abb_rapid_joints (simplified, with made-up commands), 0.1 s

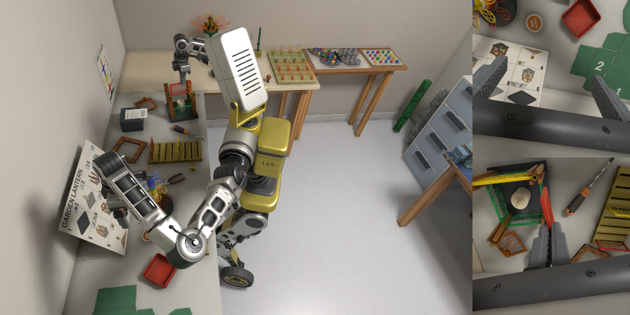R joints 98 70 -79 96 95 -105 -10, 428 -380 1063, 3 3 -100, -61 79 0, 4. L joints 143 79 -113 107 -71 115 -130, 335 396 1139, 0 0 -100, -33 94 0, 110. Torso joints 408. Base. Camera -47 785 1925, 9 -65 -76, -98 -20 5
T_ROB_R: MoveAbsJ [97.5,70.0,-78.7,96.4,95.4,-105.4,-10.1], v10, fine, tool0;
T_ROB_R: g_MoveTo 3.6;
T_ROB_L: MoveAbsJ [143.3,78.5,-112.8,106.7,-71.0,115.0,-130.2], v10, fine, tool0;
T_ROB_L: g_MoveTo 110.0;
Set_torso [408.3];
Set_base [0.0,0.0,0.0];

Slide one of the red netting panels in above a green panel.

T_ROB_R: MoveAbsJ [96.2,70.3,-79.1,93.6,93.8,-104.1,-8.5], v150, fine, tool0;
T_ROB_R: g_MoveTo 0.2;
Set_base [-0.1,-0.1,0.0];
